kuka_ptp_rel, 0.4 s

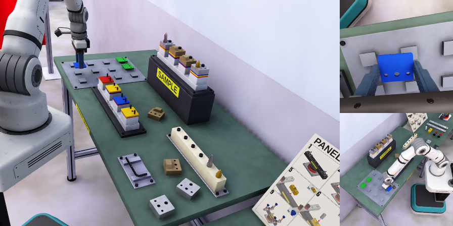R joints -24 37 104 0 38 61, 546 220 68, 0 0 -100, 60 80 0, 55. Torso joints 556. Base. Camera -458 -724 691, 77 35 -53, 48 -87 13

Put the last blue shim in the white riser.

PTP_REL {A1 8.88, A2 -10.68, A3 13.21, A4 0.45, A5 -2.41, A6 -10.07}
GRIP(45.3)
